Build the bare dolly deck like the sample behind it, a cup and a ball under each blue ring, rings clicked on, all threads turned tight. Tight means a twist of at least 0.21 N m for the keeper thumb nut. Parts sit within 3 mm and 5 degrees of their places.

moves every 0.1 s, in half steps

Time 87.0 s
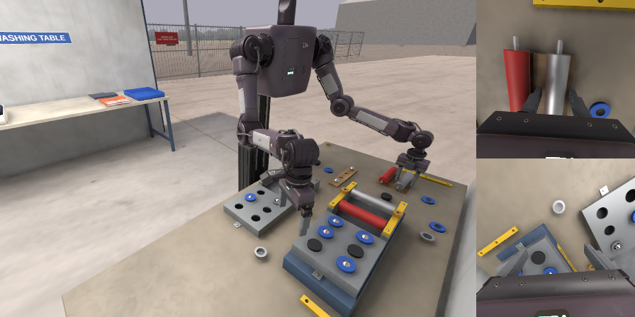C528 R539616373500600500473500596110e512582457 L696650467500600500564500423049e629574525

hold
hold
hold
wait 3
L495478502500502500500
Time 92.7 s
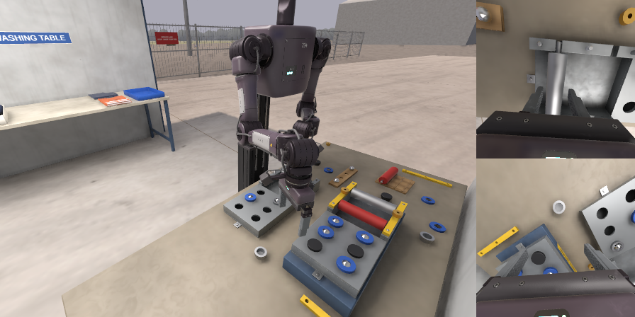C528 R538616372500600500473500596110e512582457 L568637469500600500427500432048e594586554

L501464503
L501480503
L501492503
hold
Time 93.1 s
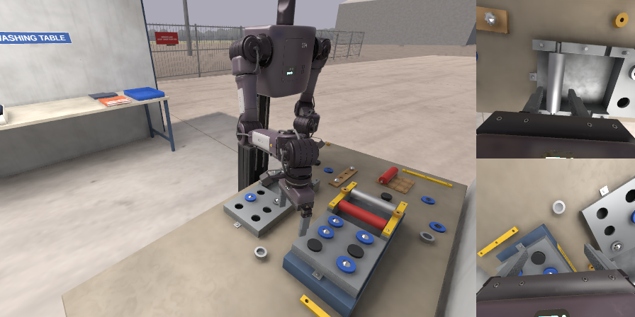C528 R538616372500600500473500596110e512582457 L568633469500600500427500432048e592586554

hold
hold
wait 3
B501500496
B504501484
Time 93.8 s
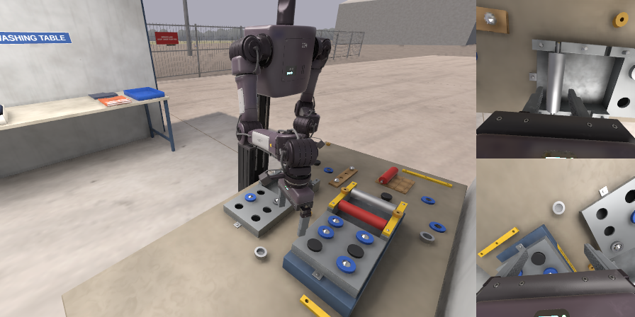C528 R537616372500600500474500597110e512582457 L568633469500600500426500433048e592586554

L501500503 B508502467
B511502451
B513502440
B515503435
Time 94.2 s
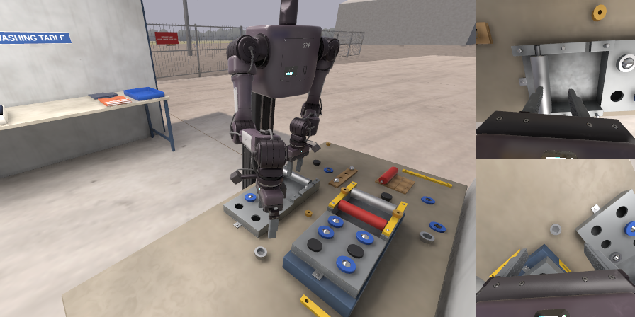C528 R517616371500600500489500599110e505582458 L562633462500600500416500445048e598586544

B515503435
B514502441
B511502451
B508502465
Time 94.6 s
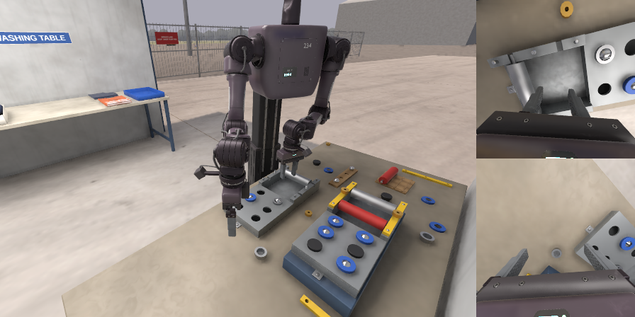C528 R494616374500600500506500600110e498582462 L554633455500600500408500460048e604586529

B504501481
hold
hold
hold
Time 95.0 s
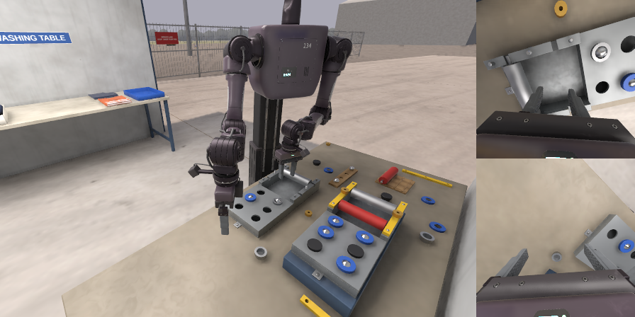C528 R492616375500600500508500600110e496582463 L553633455500600500408500462048e605586527

hold
hold
L513480494500496500504
L530462488500488500500
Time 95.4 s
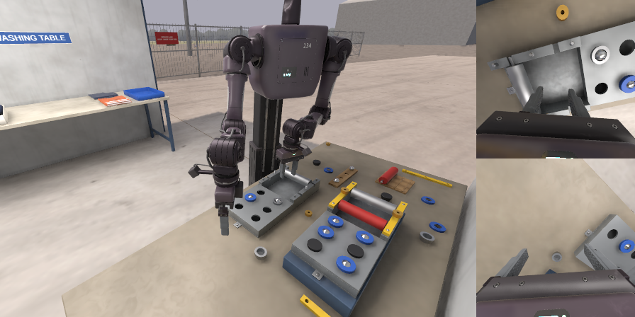C528 R492616374500600500508500600110e496582462 L555631454500600500409500459048e604586527

L556454477500478500500
L581458465500468500500
L601474458500460500500
L616490458500456500500
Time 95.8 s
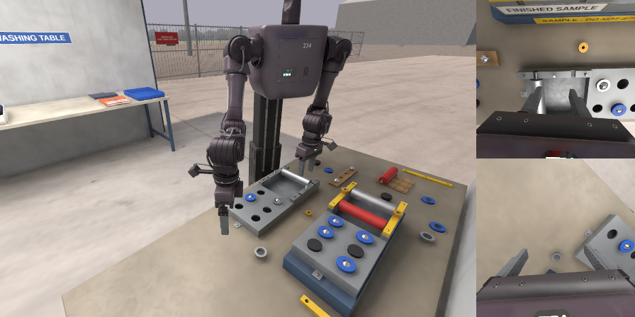C528 R492616375500600500508500600110e496582462 L570624447500600500420500441052e601585529

L623498463500454500500
L624498470498452499500
L625498479499452497500
L626500486501452498500e498502484
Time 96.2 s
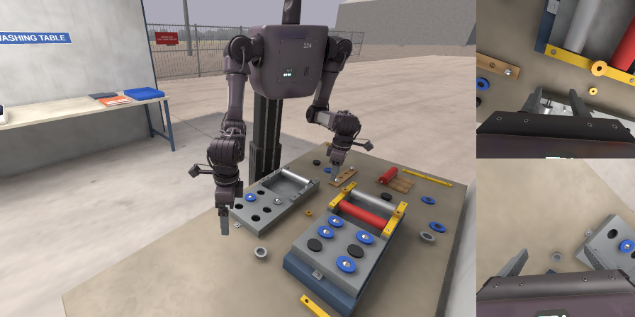C528 R492616374500600500508500600110e496582462 L597624440500600500445500416052e602586528

L629500495500452500500
L629500506498454499500
L627500516499454497500
L625502526501452498500
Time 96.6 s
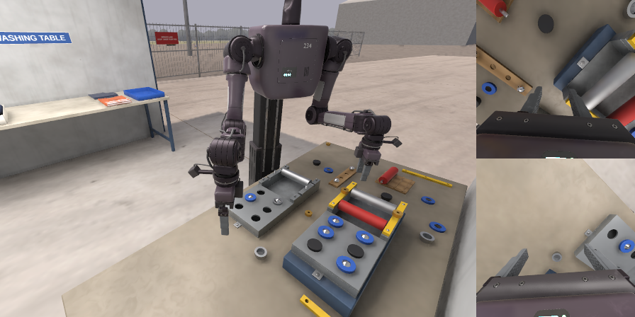C528 R492616374500600500508500600110e496582462 L629624441499600500483500401052e601586526

L623508538500452500500
L621516548498454499500
L615526557499454497500
L610534563501454498500
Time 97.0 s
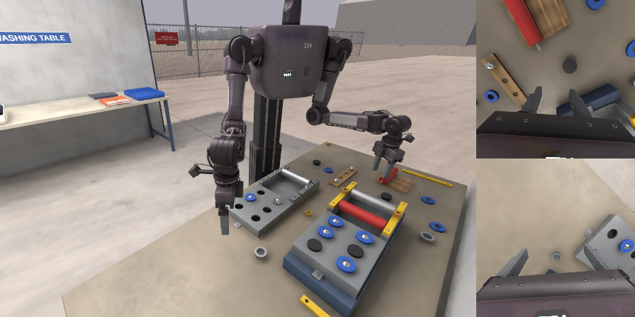C528 R492616374500600500508500600110e496582463 L651627450499600500514500401052e602586525

L607538573501454498500
L601536577501454498500
L592532578501456498500
L579528572499462497500
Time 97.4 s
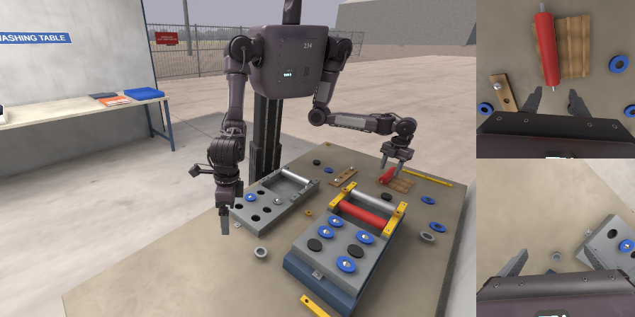C528 R492616374500600500508500600110e496582463 L675636469499600500550501413052e603586524

L561522563499470497500
L546516551501476498500
L532510534501484498500
L518506520500490500500
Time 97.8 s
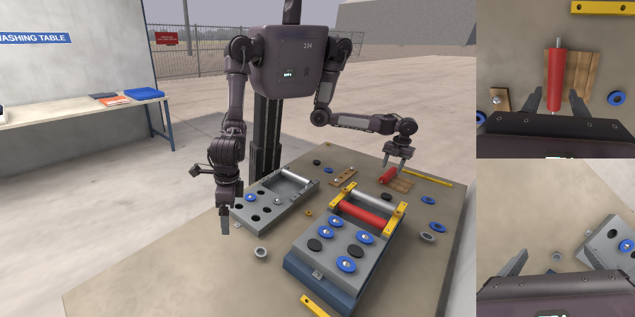C528 R492616375500600500508500600110e496582462 L684640478500600500563500423052e605586523

L507502509
hold
hold
hold
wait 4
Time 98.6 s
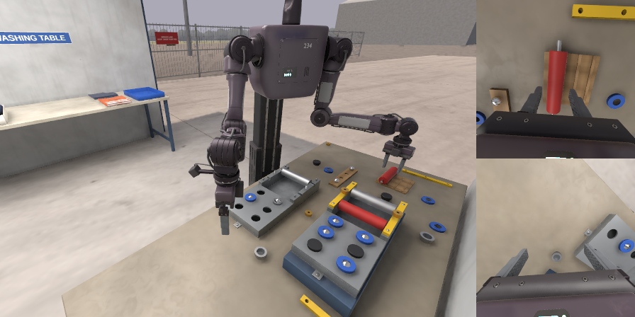C528 R492616374500600500508500600110e496582462 L685640479500600500564500423052e605586523

L501510503
L502524505
L503536503
L501542503
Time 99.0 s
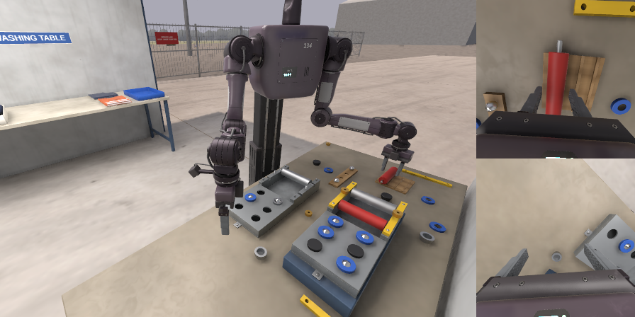C528 R492616374500600500508500600110e496582462 L685646479500600500564500423052e606586522

L501534503
L499520502
L499508502
hold
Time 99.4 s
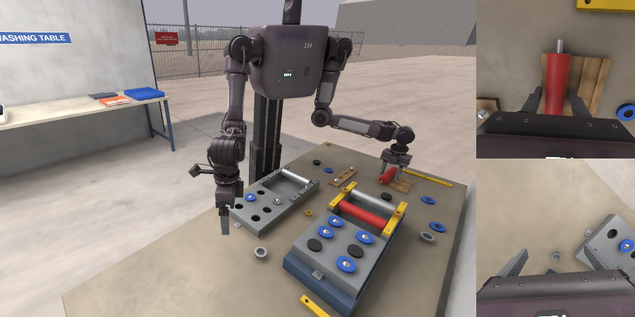C528 R492616374500600500508500600110e496582462 L685650479500600500564500423052e606586522

L499500502
L499500502500502500475
hold
hold
hold
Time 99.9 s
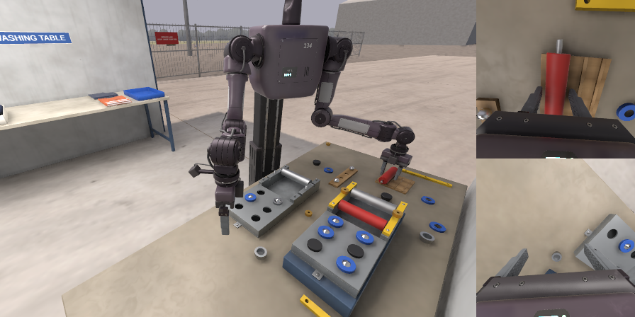C528 R492616374500600500508500600110e496582462 L685650479500600500563500423044e606586522

hold
hold
hold
hold
L496480499
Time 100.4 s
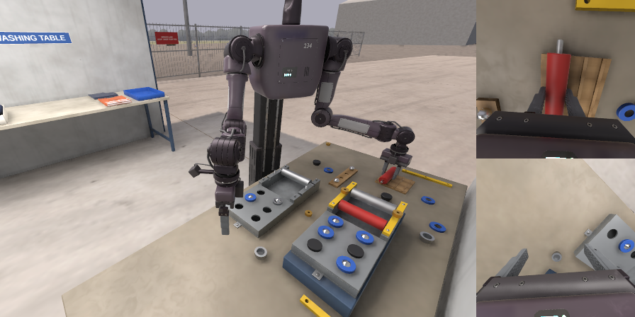C528 R492616374500600500508500600110e496582462 L685650479500600500563500423037e606586522

L492458493500502500500
L479430477501508498500
L461408458500516500500
L440398439500524500500e493500497
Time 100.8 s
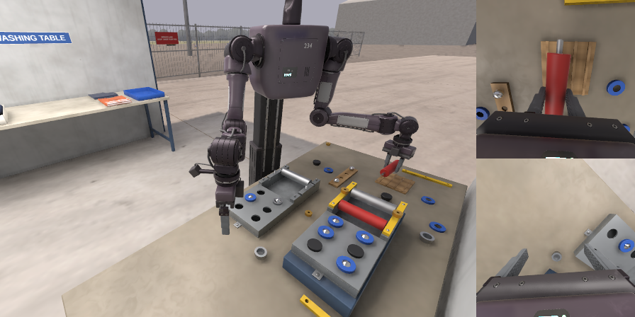C528 R492616375500600500508500600110e496582462 L679634472500600500556500417037e605586524

L422402426500532500500
L409418421500536500500
L400438421499536502500
L396462426499538502500
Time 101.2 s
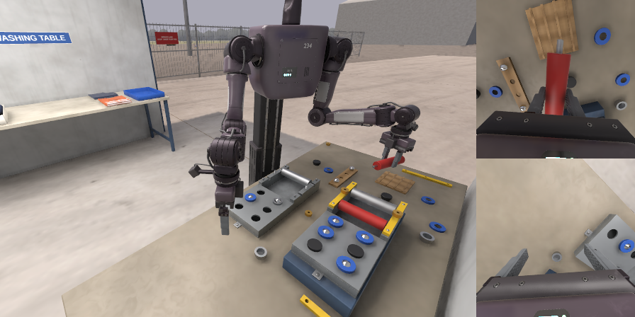C528 R492616374500600500508500600110e496582462 L659618455500600500533500406037e604586523

L394482432500538500500
L390494441500536500500
L385498448499538502500
L380498456499538502500
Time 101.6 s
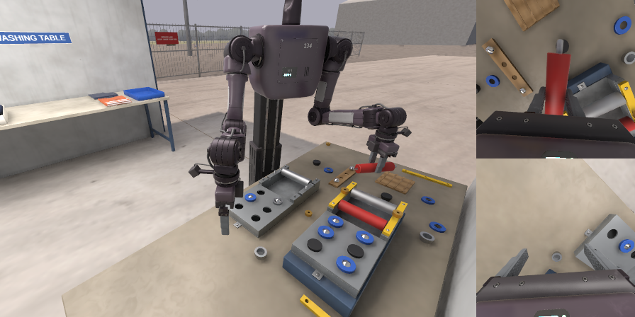C528 R492616374500600500508500600110e496582463 L635617442500600501505501400037e603586523

L377498464499536502500
L374498476499536502500e488498497
L375498484499538502500e486498497
L373500494499538502500e490500498
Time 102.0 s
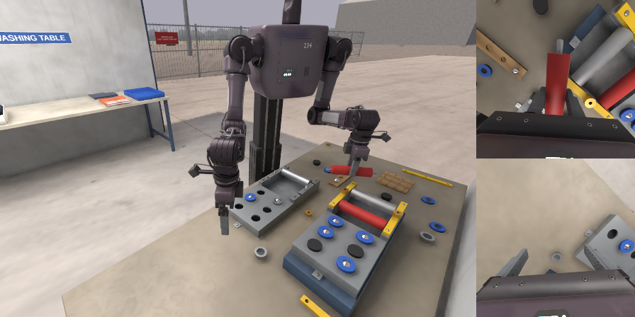C528 R492616374500600500508500600110e496582463 L608617437500600500478500403037e602586524

L371500505499536502500e492500499
L374498514500536500500e492500499
L375500521500536500500
L377512528499536502500
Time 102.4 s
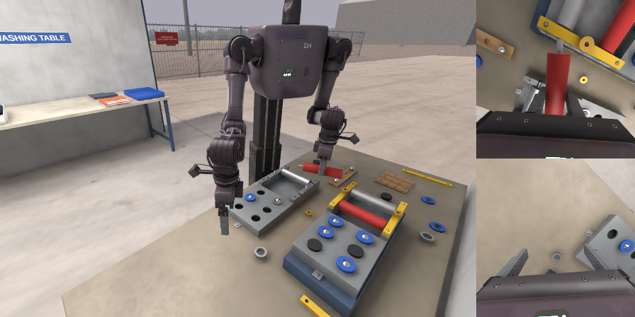C528 R492616374500600500508500600110e496582463 L580618439501600500452500412037e601586524

L380528536499536502500
L389550540499534502500
L400566540499530502500
L419566536501524503500
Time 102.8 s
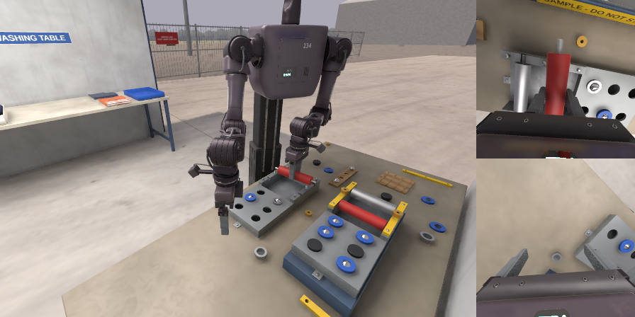C528 R492616374500600500508500600110e496582463 L559628446501600500435500424037e604586524

L439554529502520501500
L459538522500514500500
L477522514499508502500
L490508509
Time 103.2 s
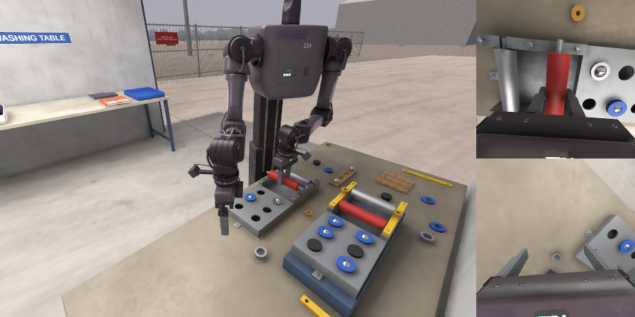C528 R492616374500600500508500600110e496582462 L549637451500600500427500432037e605586521

hold
hold
hold
L501506503
L503514503
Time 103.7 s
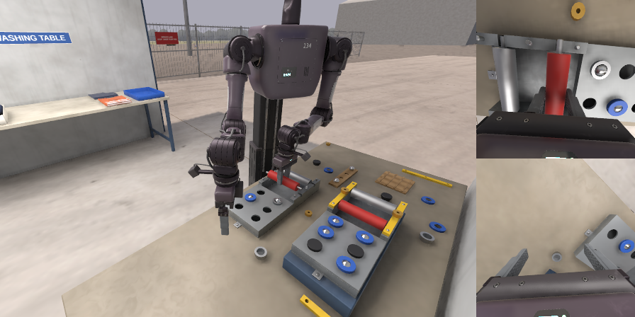C528 R492616374500600500508500600110e496582463 L549638451500600500427500432037e605586521

L503520503498502499500
L501524503
L501524503
L502518501
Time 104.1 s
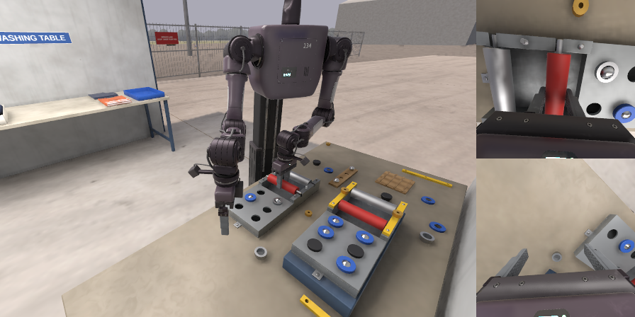C528 R492616374500600500508500600110e496582463 L549644451500600500426500433037e607586520

L501512503
L501506503
L501502503
hold
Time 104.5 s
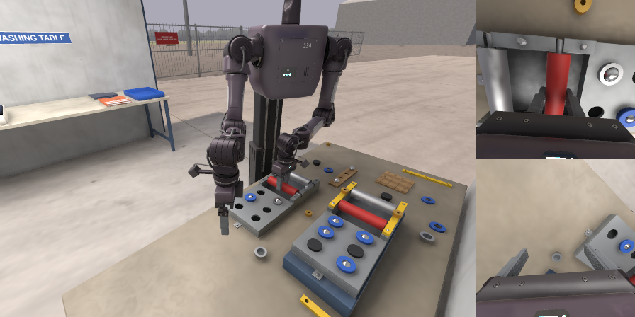C528 R492616374500600500508500600110e496582463 L549646451500600500426500433037e607586520

hold
L501500503500500500511
hold
hold
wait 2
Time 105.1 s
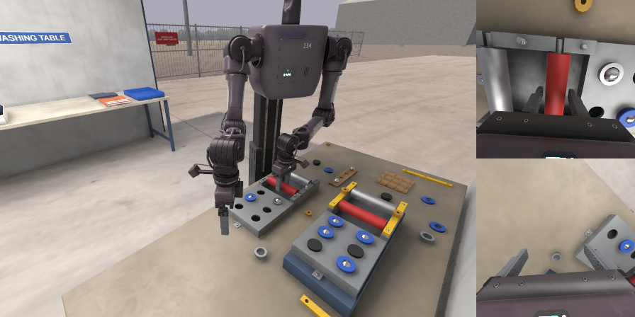C528 R492616374500600500508500600110e496582462 L549646451500600500426500433048e607586520

hold
L501488503
L501470503
L508452501500496500487
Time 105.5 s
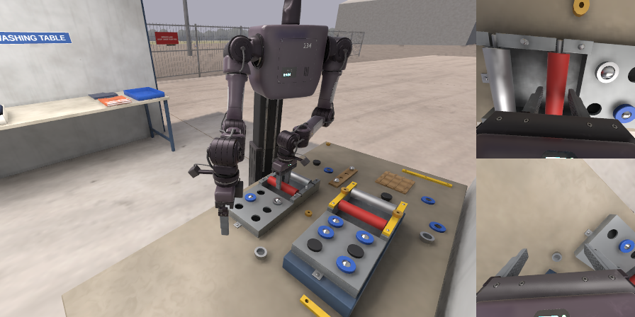C528 R492616374500600500508500600110e496582462 L549642451500600500426500432048e606586521

L522440500498490499500
L546446499498480499500
L577468496500466500500
L603486496500452500500e510498540
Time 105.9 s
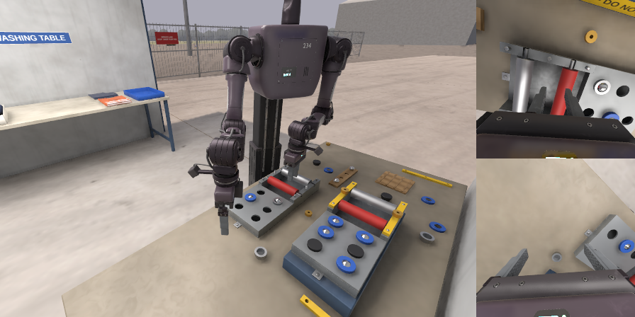C528 R492616374500600500508500600110e496582462 L562632450500600500441500419035e607586526

L620496496500442500500e510496545
L626498497500436500500
L628500497500432500500
L627500501500430500500
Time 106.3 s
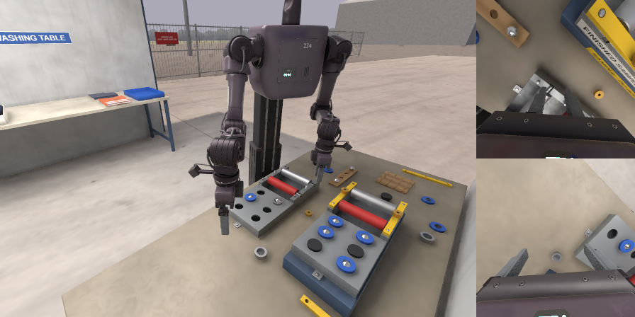C528 R492616374500600500508500600110e496582462 L589632449499600500487500401035e609585537

L626500503501428498500
L625500505501428498500
L624498507498428499500
L623498510498428499500
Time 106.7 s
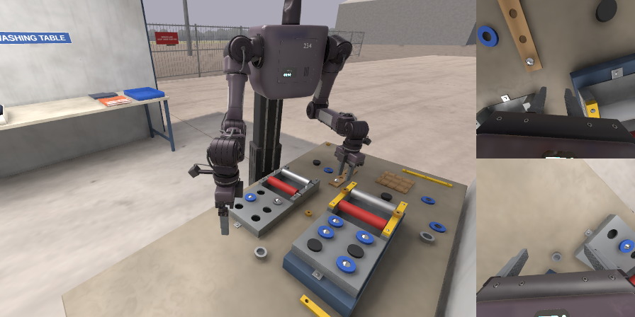C528 R492616374500600500508500600110e496582462 L617632451500600500541500409035e605584541

L624500513501428498500
L626500514501428498500
L625500516500428500500
L626502518500430500500
